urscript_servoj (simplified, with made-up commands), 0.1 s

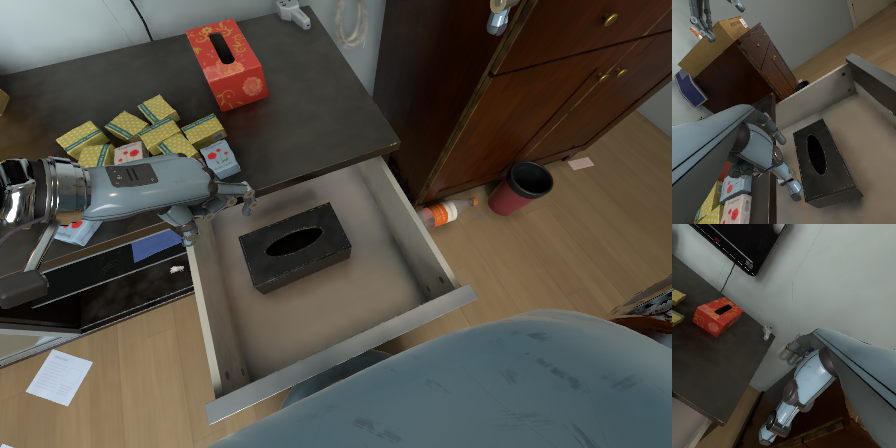R joints 14 92 50 134 81 -85 48, 523 -291 856, 0 0 -100, 100 0 0, 108, tips 16 23 126, 25 155 127, 7 155 127, -11 156 122, -28 156 103. L joints 48 65 -18 131 87 -69 -15, 470 74 645, -7 10 -99, -23 97 11, 43, tips 16 -43 127, 16 -135 127, 7 -69 82, -9 -63 71, -20 -61 62. Torso joints 90. Camera 241 -24 1012, 39 -16 -90, -39 -92 0
right: servoj([0.2525, 1.5979, 0.8718, 2.3467, 1.4139, -1.4897, 0.8397])
right: rq_move(0)
right: set_thumb([0.016, 0.023, 0.126])
right: set_index([0.025, 0.155, 0.127])
right: set_middle([0.007, 0.155, 0.127])
right: set_ring([-0.011, 0.156, 0.122])
right: set_little([-0.028, 0.156, 0.103])
left: servoj([0.8425, 1.1398, -0.3206, 2.2936, 1.5251, -1.1972, -0.2575])
left: rq_move(153)
left: set_thumb([0.016, -0.043, 0.127])
left: set_index([0.016, -0.135, 0.127])
left: set_middle([0.007, -0.069, 0.082])
left: set_ring([-0.009, -0.063, 0.071])
left: set_little([-0.020, -0.061, 0.062])
set_torso([0.090])

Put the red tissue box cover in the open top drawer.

right: servoj([0.2527, 1.5975, 0.8729, 2.3473, 1.4138, -1.4907, 0.8400])
left: servoj([0.9017, 1.1712, -0.2815, 2.3613, 1.4625, -1.2109, -0.0046])
left: set_index([0.016, -0.136, 0.127])
left: set_middle([0.008, -0.069, 0.082])
left: set_ring([-0.009, -0.062, 0.070])
left: set_little([-0.020, -0.060, 0.062])
